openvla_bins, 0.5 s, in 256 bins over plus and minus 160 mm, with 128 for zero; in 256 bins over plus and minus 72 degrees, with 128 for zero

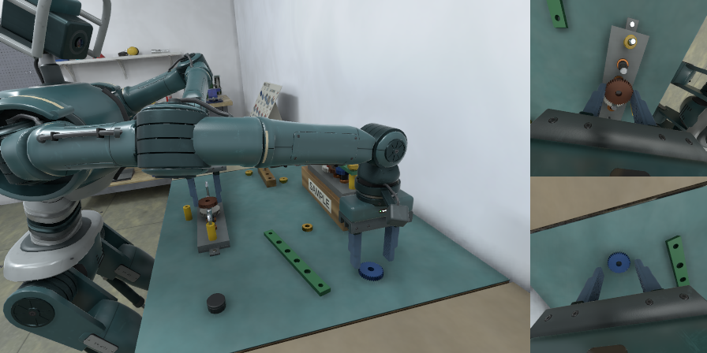R 194 145 526, 8 92 37, -97 15 -17, 55. L -140 54 704, 8 92 37, -97 16 -17, 44. Base. Camera 384, -8 -92 -37

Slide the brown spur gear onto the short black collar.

128 128 128 128 128 128 129 129 137 132 128 128 128 79 128 128 128
